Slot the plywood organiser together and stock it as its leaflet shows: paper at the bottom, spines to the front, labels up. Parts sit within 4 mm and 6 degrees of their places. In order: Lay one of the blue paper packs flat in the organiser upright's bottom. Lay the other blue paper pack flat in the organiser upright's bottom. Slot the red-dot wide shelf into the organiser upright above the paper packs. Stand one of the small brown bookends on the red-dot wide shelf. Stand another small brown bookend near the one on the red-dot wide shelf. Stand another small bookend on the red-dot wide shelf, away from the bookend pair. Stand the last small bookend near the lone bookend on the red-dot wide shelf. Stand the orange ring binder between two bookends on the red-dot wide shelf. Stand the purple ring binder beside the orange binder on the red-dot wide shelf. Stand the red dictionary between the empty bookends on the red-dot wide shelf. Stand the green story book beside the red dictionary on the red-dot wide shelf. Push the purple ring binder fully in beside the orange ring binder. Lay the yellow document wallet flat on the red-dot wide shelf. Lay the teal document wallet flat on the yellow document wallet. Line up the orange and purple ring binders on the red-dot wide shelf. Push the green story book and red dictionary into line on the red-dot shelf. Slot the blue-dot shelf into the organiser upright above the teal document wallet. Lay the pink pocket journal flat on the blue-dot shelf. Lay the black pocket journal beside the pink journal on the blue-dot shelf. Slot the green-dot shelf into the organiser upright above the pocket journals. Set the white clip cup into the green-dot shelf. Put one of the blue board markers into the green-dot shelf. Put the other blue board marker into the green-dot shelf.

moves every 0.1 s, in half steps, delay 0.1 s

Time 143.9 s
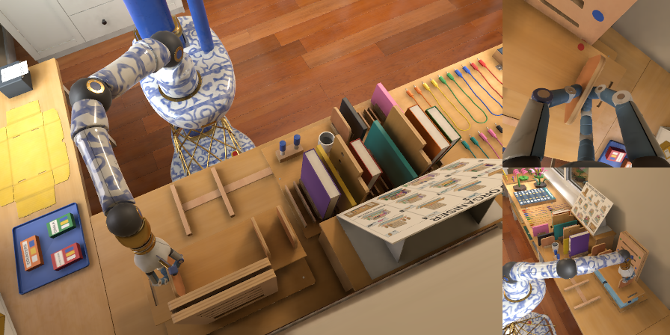C565 R424734278512594467409498459003t500485644i506504643m494504642e387663373

R498514499
R498514499
R498516499
R498516499
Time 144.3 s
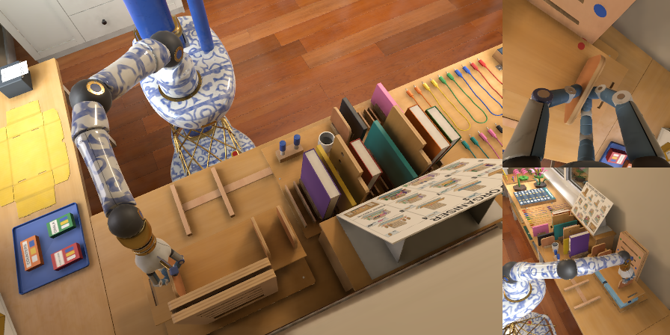C565 R424737278512594468409498459003t500485644i506504643m494504642e387664373

R498516499t500525484m504485494
R498518499
R500500500
Rt500520490i481489485m518489486
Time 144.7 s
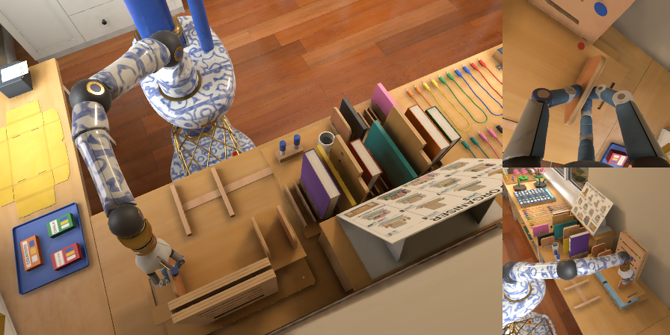C565 R424737278513594467409498459003t500485644i506504643m494504642e386664373

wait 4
R500500500
hold
hold
hold
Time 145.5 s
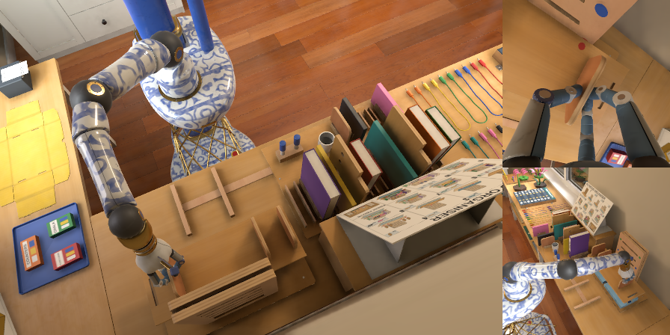C565 R424737278512594468409498459003t500486645i505505643m495505642e387664373

R500500500
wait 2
Ri483488485m517488486
Rt500514493i488491490m511490490
Rt500504498i498497497m502497497
Rt500499500i502500500m498500500
Rt500499500i503500500m497500500
Rt500499499i504501500m496501500
Rt500498499
Rt500495500i508503501m493503501
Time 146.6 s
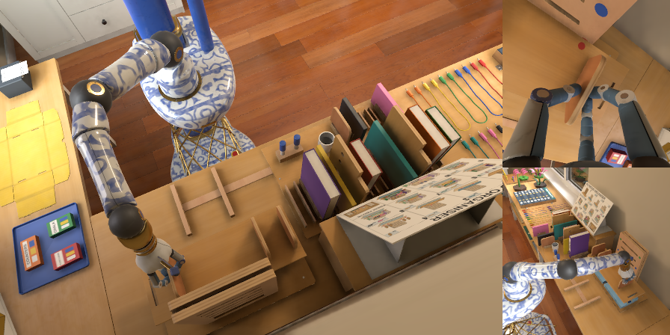C565 R424737278512594468409498459010t500483645i509507643m491506642e387664373

Rt500494501i509504503m491504503
Ri508504503m492504503
Rt500499502i505502503m494503503
Rt500500501
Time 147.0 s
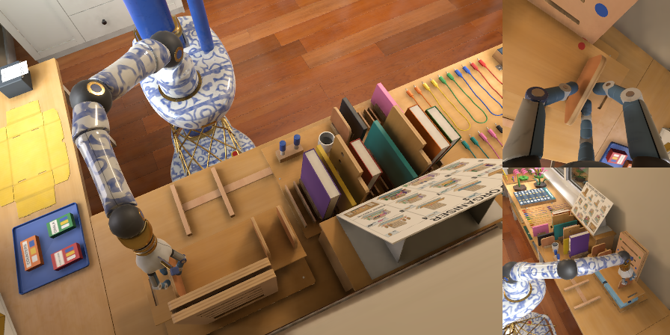C565 R424737278512594468409498459026t500477646i518511645m483510645e387664373

Ri502501501
hold
R499494502
R495474507
R496454514i499499500
R506444526t500504499i495497498m504497499
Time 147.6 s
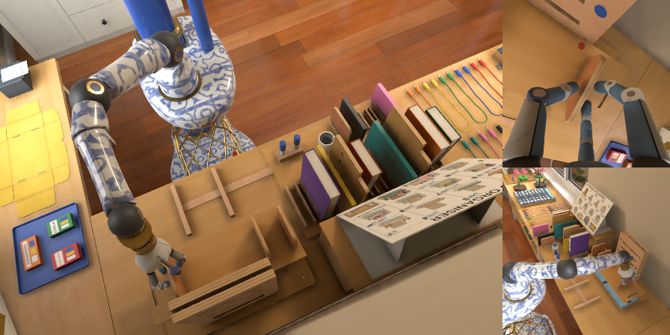C565 R423735278512594468409498460029t500477646i520512647m480511646e386663374

R522444540t500501500i498499500m501499500
R543454557t500503499i496498498m504498498
R558470572t500499501i501501501m499501501
R565488582503498499500
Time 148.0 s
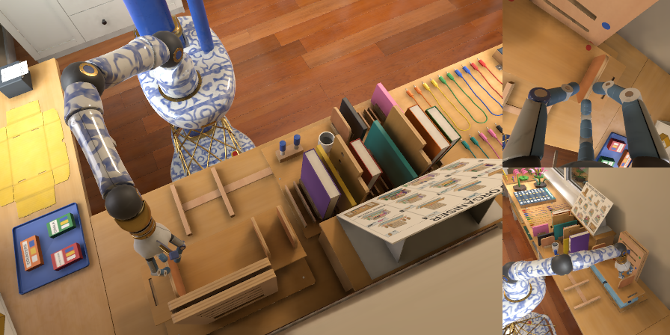C565 R426725284512594467409498460024t500479646i517510646m482510646e386653380

R569502583
R571512584
R571516584
R572518582
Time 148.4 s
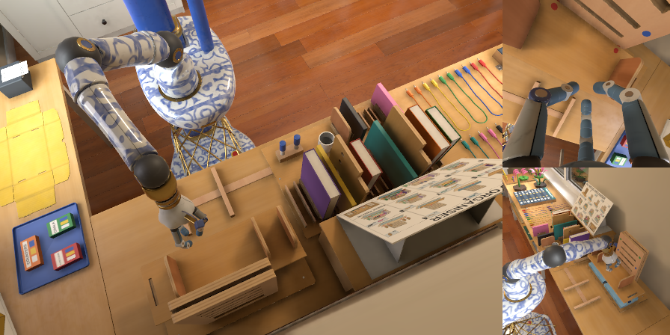C565 R442723303512594467409498459026t500479647i518510647m482511647e388642388

R570520582
R570520582
R570520582503500499500
R572520582
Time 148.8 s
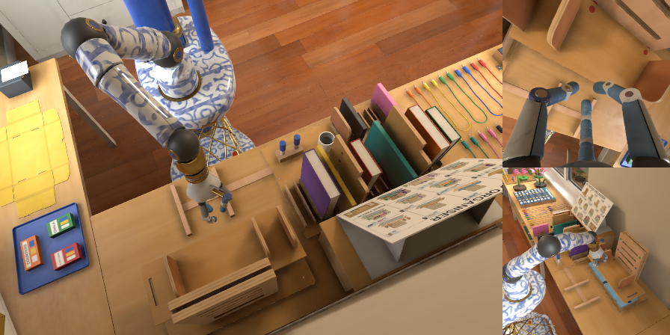C565 R455727318512594467409498459026t500479647i518511647m482511647e395635393

R572520582
R571518580503498499500
R571518580
R571518580
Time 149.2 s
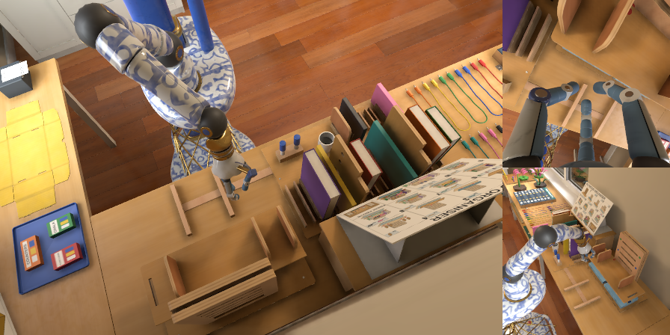C565 R472731338513594468409498459026t500479647i518511647m482511647e405630396

R572516580
R574516581503500499500
R572516580
R573516579
